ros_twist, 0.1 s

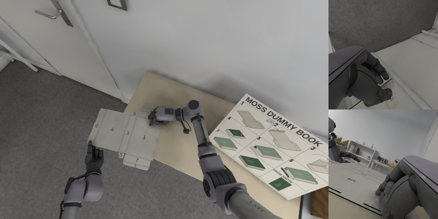R 451 24 9, -7 67 -74, 28 72 63, 0, tips 21 44 80, 20 47 124, 5 44 74, -11 40 66, -27 38 60. L 393 330 0, 99 1 12, -11 -27 96, 17, tips 15 -30 124, 22 -63 125, 5 -62 125, -11 -40 66, -27 -37 59. Base. Head -8 69. Camera 216 -8 792, 36 -5 -93, -14 -99 0

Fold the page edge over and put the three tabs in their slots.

right_twist: {linear: {x: 0.000, y: 0.000, z: 0.000}, angular: {x: 0.00, y: 0.00, z: 0.00}}
right_gripper: {position: 0.000}
right_thumb: {thumb_x: 0.000, thumb_y: 0.000, thumb_z: 0.000}
right_index: {index_x: 0.000, index_y: 0.000, index_z: 0.000}
right_middle: {middle_x: 0.000, middle_y: 0.000, middle_z: 0.000}
right_ring: {ring_x: 0.000, ring_y: 0.000, ring_z: 0.000}
right_little: {little_x: 0.000, little_y: 0.000, little_z: 0.000}
left_twist: {linear: {x: 0.000, y: 0.000, z: 0.000}, angular: {x: 0.00, y: 0.00, z: 0.00}}
left_gripper: {position: 0.011}
left_thumb: {thumb_x: 0.000, thumb_y: 0.000, thumb_z: 0.000}
left_index: {index_x: -0.001, index_y: 0.013, index_z: 0.000}
left_middle: {middle_x: 0.000, middle_y: 0.012, middle_z: 0.000}
left_ring: {ring_x: 0.000, ring_y: 0.000, ring_z: 0.000}
left_little: {little_x: 0.000, little_y: 0.000, little_z: 0.000}
cmd_vel: {linear: {x: 0.000, y: 0.000}, angular: {z: 0.00}}
head: {pan: 0.00, tilt: 0.00}
